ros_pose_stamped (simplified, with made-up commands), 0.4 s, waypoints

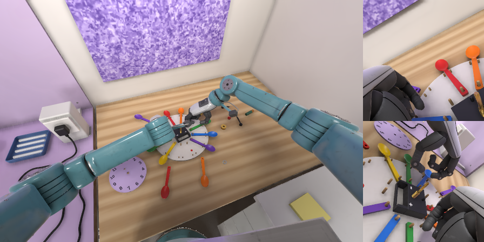R 545 -144 37, -1 4 -100, 15 99 3, 10, tips 18 29 107, 18 65 108, 6 43 74. L 519 2 37, 10 -18 -98, -92 -40 -3, 10, tips 18 -29 106, 17 -65 108, 6 -43 74. Base. Head -9 51. Camera 136 -12 579, 62 -10 -78, -15 -99 0
right_pose: {position: {x: 0.5448, y: -0.1442, z: 0.0369}, orientation: {x: -0.077, y: -0.997, z: -0.018, w: 0.005}}
right_gripper: {position: 0.0103}
right_thumb: {thumb_x: 0.0176, thumb_y: 0.0287, thumb_z: 0.1067}
right_index: {index_x: 0.0176, index_y: 0.0647, index_z: 0.1082}
right_middle: {middle_x: 0.0065, middle_y: 0.0434, middle_z: 0.0737}
left_pose: {position: {x: 0.5186, y: 0.0018, z: 0.0374}, orientation: {x: 0.832, y: -0.546, z: 0.092, w: 0.045}}
left_gripper: {position: 0.0100}
left_thumb: {thumb_x: 0.0176, thumb_y: -0.0291, thumb_z: 0.1062}
left_index: {index_x: 0.0175, index_y: -0.0652, index_z: 0.1077}
left_middle: {middle_x: 0.0058, middle_y: -0.0431, middle_z: 0.0739}
base: {forward: 0.0000, left: 0.0000, turn_left: 0.000}
head: {pan: -0.155, tilt: 0.889}

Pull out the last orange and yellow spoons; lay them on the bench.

right_pose: {position: {x: 0.5803, y: -0.0806, z: 0.0235}, orientation: {x: -0.081, y: -0.997, z: -0.015, w: -0.001}}
right_gripper: {position: 0.0108}
right_thumb: {thumb_x: 0.0176, thumb_y: 0.0289, thumb_z: 0.1066}
right_index: {index_x: 0.0176, index_y: 0.0646, index_z: 0.1081}
right_middle: {middle_x: 0.0064, middle_y: 0.0436, middle_z: 0.0734}
left_pose: {position: {x: 0.4722, y: -0.0245, z: 0.0230}, orientation: {x: 0.938, y: -0.328, z: 0.108, w: 0.025}}
left_gripper: {position: 0.0104}
left_thumb: {thumb_x: 0.0181, thumb_y: -0.0290, thumb_z: 0.1059}
left_index: {index_x: 0.0173, index_y: -0.0650, index_z: 0.1076}
left_middle: {middle_x: 0.0057, middle_y: -0.0432, middle_z: 0.0742}
base: {forward: -0.0005, left: 0.0001, turn_left: 0.000}
head: {pan: -0.146, tilt: 0.884}
